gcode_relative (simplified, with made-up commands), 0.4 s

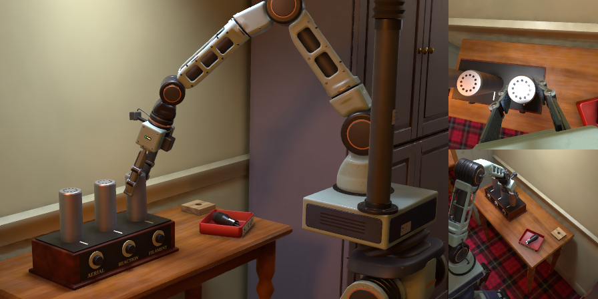R 562 263 185, 36 14 -92, 37 -93 0, 54. Base. Camera -781 1515 666, 62 -75 -21, -77 -64 1

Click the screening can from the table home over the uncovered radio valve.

G91 G1 X-0.5 Y-0.1 Z-5.3 A0.0 B0.0 C0.0 S43.0
